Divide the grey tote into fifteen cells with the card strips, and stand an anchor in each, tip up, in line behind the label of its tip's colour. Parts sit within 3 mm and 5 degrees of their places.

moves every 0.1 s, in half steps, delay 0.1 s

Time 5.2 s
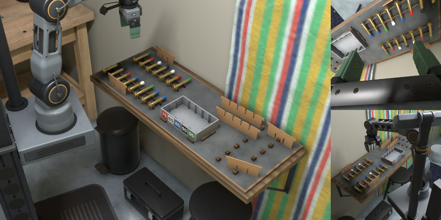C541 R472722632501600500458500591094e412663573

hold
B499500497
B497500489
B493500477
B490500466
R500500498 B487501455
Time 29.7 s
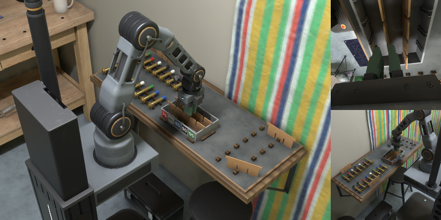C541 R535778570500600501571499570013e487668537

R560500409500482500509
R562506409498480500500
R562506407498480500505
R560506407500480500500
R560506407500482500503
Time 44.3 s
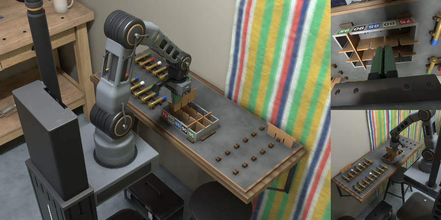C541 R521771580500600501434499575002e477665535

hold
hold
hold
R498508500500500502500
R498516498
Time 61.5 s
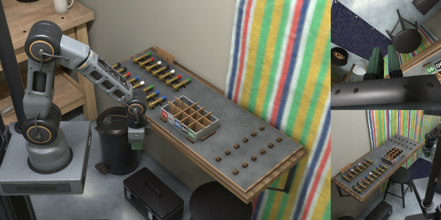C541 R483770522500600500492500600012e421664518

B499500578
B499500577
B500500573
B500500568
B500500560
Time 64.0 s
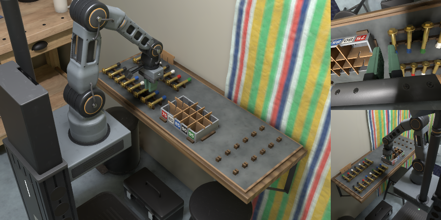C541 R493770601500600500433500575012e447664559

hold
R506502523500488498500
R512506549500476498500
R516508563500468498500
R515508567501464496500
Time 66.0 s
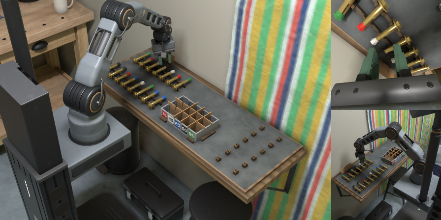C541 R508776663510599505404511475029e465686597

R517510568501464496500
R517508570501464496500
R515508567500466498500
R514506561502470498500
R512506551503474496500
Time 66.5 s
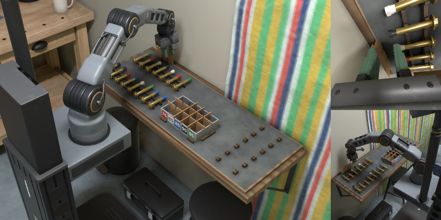C541 R512779683510599508420513442029e469704610

R507502530500484498500
hold
R500500500
hold
R500502500
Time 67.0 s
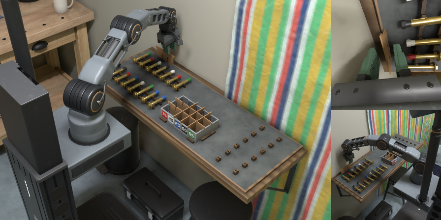C541 R514779689511599509426514435029e469709612

R502520500
R502538502
R502544502
R504538503502500500500
R502522502
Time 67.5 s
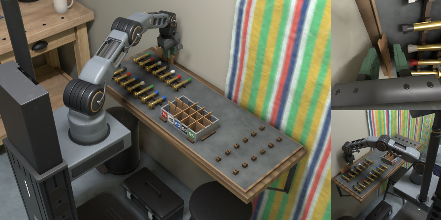C541 R514786689511599509426514435029e470712613

hold
R500500500
R500500498500500498471
hold
hold
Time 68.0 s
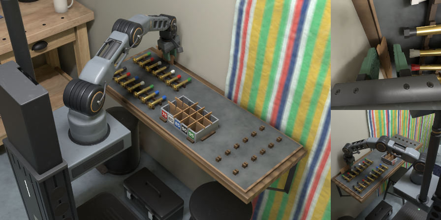C541 R514789689511599510426515435029e470713614

hold
hold
hold
hold
hold
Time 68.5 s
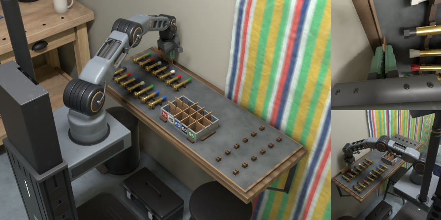C541 R514789689511599510426515435003e470713614

hold
hold
R500462500
R500424500
R501402494
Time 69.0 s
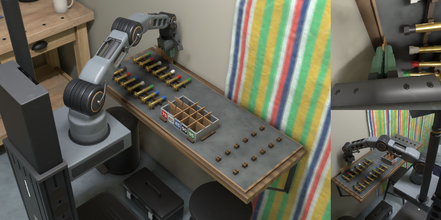C541 R514783689511599510426515435002e470712613

R501408484500502502500
R501434458500510502500
R501466431500520502500
R501488421500528502500
R501500421499534504500
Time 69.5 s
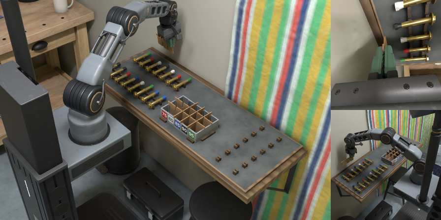C541 R514766676511599509417514445002e467693602

R499504421499536504500
R499504421499536504500
R499504423499536504500
R501504423499536504500
R501502423499536504500
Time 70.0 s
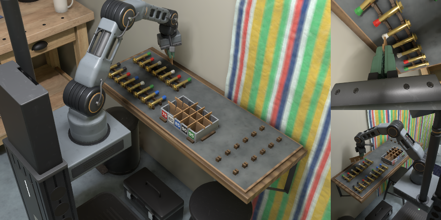C541 R514768655510599506403511477002e465681590

R501502421499536504500
R501504423499536504500
R499504423499536504500
R499504423499536504500
R499502423499536504500
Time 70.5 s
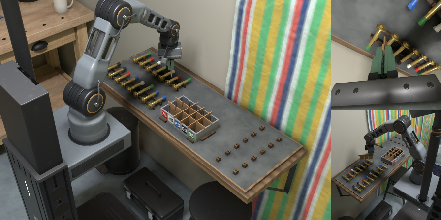C541 R514769633508600503401507511002e463674579

R501502423499534504500
R501504423499536504500
R499504423499536504500
R499504423499536504500
R499504423499536504500
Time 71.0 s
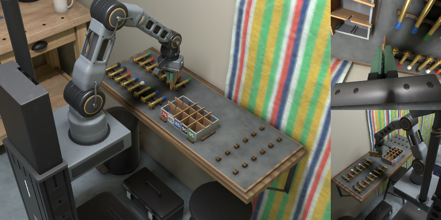C541 R514770614505600501409504541002e461670571

R501504423499536504500
R501502423499536504500
R499502423499534504500
R499504431499532504500
R499504445500526502500
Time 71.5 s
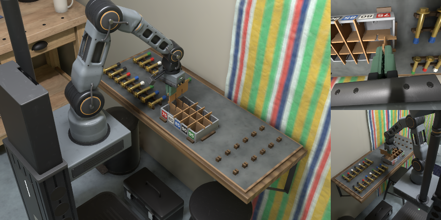C541 R514771591501600501429500571002e457666561

R499502467500516502500
hold
hold
hold
R500508500
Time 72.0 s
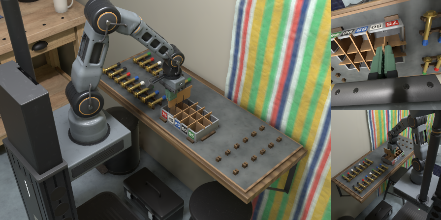C541 R514771587500600501434500576002e457666559

R500518500500498498500
R502528500
R500538500
R500552500
R500558500
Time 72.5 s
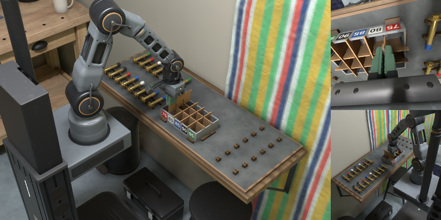C541 R514780587501600501434500575002e462668562

R500550500
R500532500
R498516500
hold
hold
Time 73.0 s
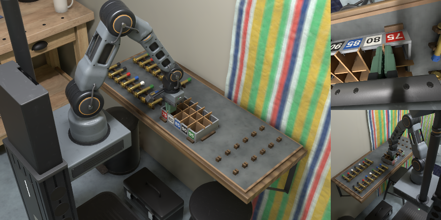C541 R514788587501600501434500575002e468671565

hold
R500500500500500502510
hold
hold
hold
hold
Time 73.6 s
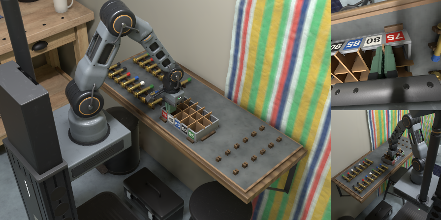C541 R514788587500600501434500575006e468671565

hold
R502480500
R504444503
R508432526
R518450562
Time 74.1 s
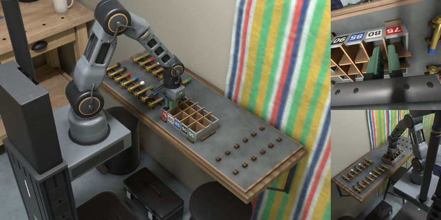C541 R514780588501600501434500575012e464669563

R531478590498500500503
R534500601
R533510603500500500510
R533514603
R533514605502500500507
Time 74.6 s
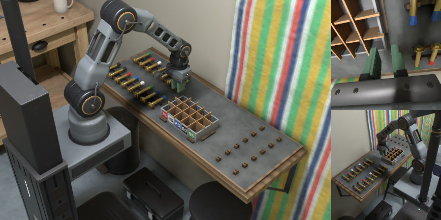C541 R523777616501600500434501575022e470676576

R533514603
R533514603
R533516603
R530520596
R527524584
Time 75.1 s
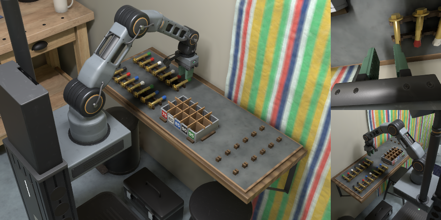C541 R531780641500600500434500575030e477687589

R520520560
R510510526
hold
R500500498
hold
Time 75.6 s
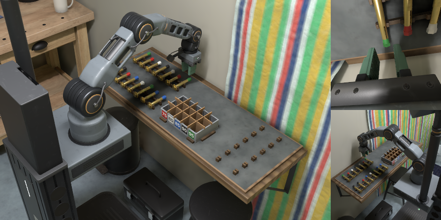C541 R534784651500600500434500575030e481698596

hold
hold
R502500500
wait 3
R505530505498500500497
R511560510
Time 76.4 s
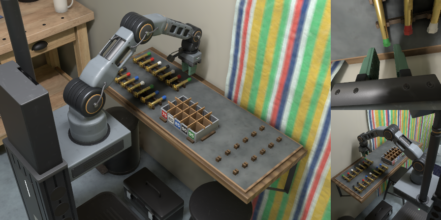C541 R535784651501600500434500575030e482700597

R509572510
R504560503
R500536500502500500497
hold
R500500500500500500497
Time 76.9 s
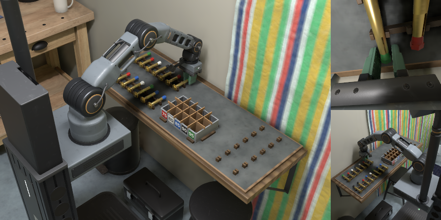C541 R536798653500600500434500575024e485707600

hold
R500500500500500500497
hold
R500500500500500500497
hold
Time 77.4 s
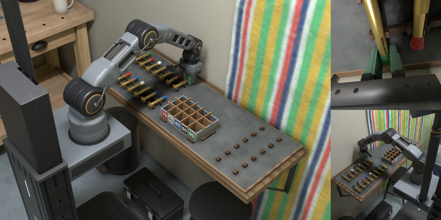C541 R536798653500600500434500575015e485707600

R500500500
R500496500
R498480498
R493458493
R477436480
R459424465
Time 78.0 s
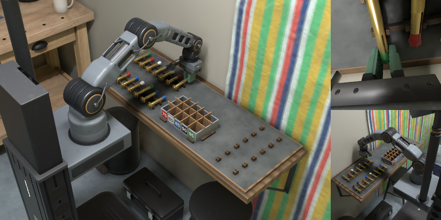C541 R535792651500600500434500575016e482700597

R444432450
R437450443
R438474445
R445492452
R463502465
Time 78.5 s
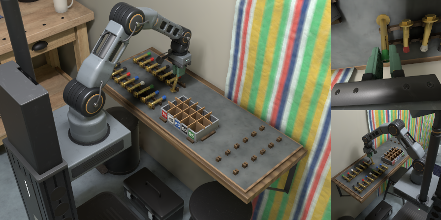C541 R520779638501600500434500575016e471681586

R481504483
R493504495
R498502500
hold
hold
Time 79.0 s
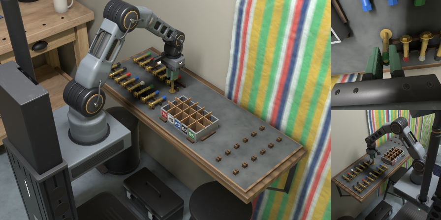C541 R516779634500600500434500575016e469680585

hold
R502466500500500500494
R503432496
R514418478500500498494
R526428456
R540454434
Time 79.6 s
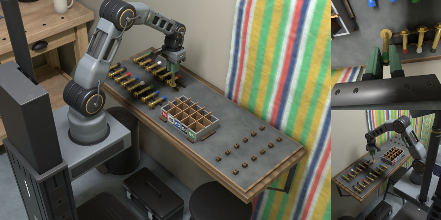C541 R518766631501600500434501575015e465674578

R546480419
R549494411
R549496411
R549498413
R549498413
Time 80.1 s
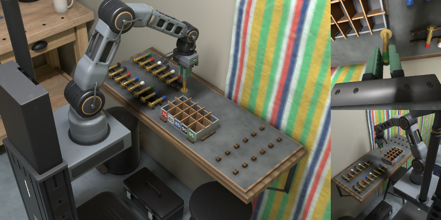C541 R529761611501600500434500575015e467672570

R552498409500502500500
R551498411
R555498416
R558498421
R556500430
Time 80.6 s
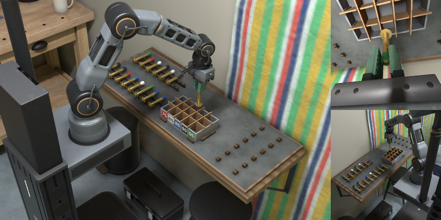C541 R545761584500600500434500575015e474673561

R548500443
R528500468
R508500489500500498500
hold
hold
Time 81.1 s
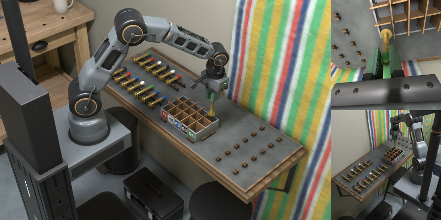C541 R553761574501600500434501575015e478675558

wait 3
R500500502
hold
hold
R500498500
hold
R500510500
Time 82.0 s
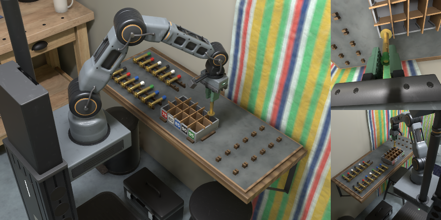C541 R553761575501600500434501575015e478675558

R500530500
R500552500500500502500
R500568500
R500564500
R500546500
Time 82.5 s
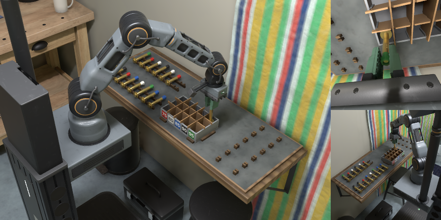C541 R553773575500600500434500575015e482678559

R498524500
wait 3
R500500500500500500510
R500500500500500500508
hold
hold
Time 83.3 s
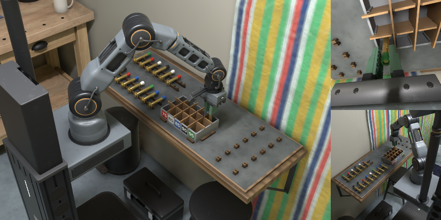C541 R553778575501600500434500575018e485681560

hold
hold
R500482502
R499446504
R490432523
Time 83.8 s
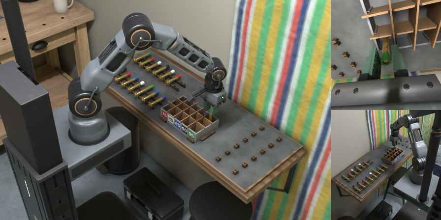C541 R553775575501600500434500575023e483679560

R473448554500500498500
R460476582500500498500
R454496592503500496500
R454508592505500497500
R452512593505500497500
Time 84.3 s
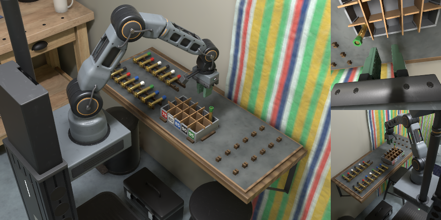C541 R544766593503600501434501575023e474675566

R452514595505500495500
R452514595505500495500
R454512594505500497500
R454514594505500497500
R454514596505500495503
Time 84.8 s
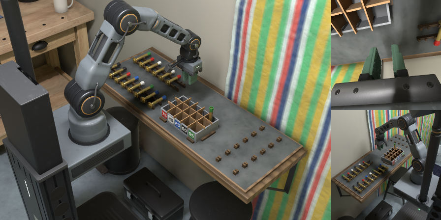C541 R531770619507600505434501575023e470675576

R452512595505500495500
R454512596505498497504
R454512594505498497500
R454512594505500495500
R452512593505500495500
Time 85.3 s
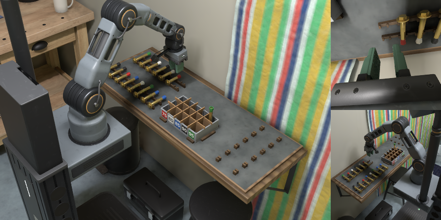C541 R518773645511599509434501575027e466679587

R454514594505500497500
R454514594507500497500
R454512594505500495503
R454512596505500495500
R454512594505500495500
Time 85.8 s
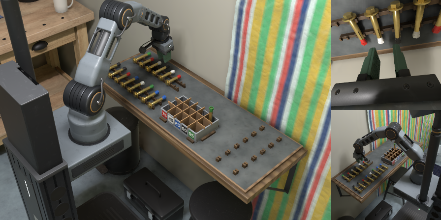C541 R506776668515598512434501575027e463686598

R454514594505500495500
R452514593505500497500
R454516594505500497500
R457518586505500497500
R461522575
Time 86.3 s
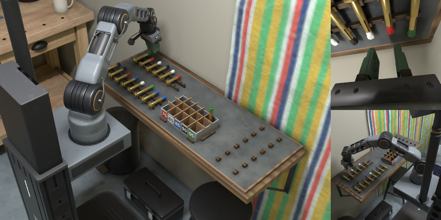C541 R492780697519597516435500576030e457704615

R473518552
R490508523
hold
hold
hold
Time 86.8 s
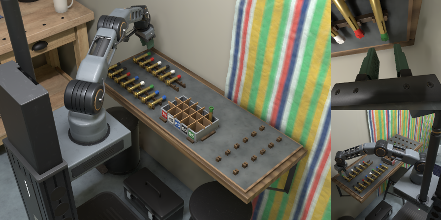C541 R487783706520597517435500576030e455712619

hold
hold
R502500498
hold
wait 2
R505530507500498500497
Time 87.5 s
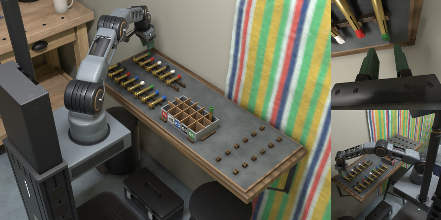C541 R488783705520597517434500576030e455712619

R509560510
R509570508
R504558503
R500534500
R500512500500498500497
